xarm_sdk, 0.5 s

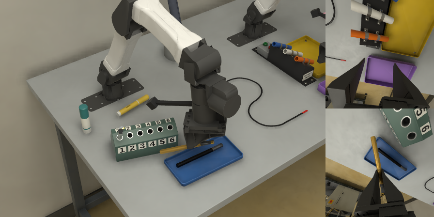R 446 -289 98, 12 4 -99, -70 71 -6, 11. L 397 292 102, -9 -6 -99, 0 100 -6, 75. Camera 1081 -802 959, -61 42 -67, 57 82 -1
right.set_servo_cartesian([446.3, -288.6, 98.2, -176.5, 6.6, -134.7])
right.set_gripper_position(125)
left.set_servo_cartesian([397.5, 291.7, 101.9, -176.6, -4.9, 179.5])
left.set_gripper_position(850)

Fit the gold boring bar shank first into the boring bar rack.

right.set_servo_cartesian([427.0, -320.6, 127.0, -177.3, 15.9, -152.4])
right.set_gripper_position(12)
left.set_servo_cartesian([397.4, 291.6, 101.9, -176.6, -4.9, 179.4])
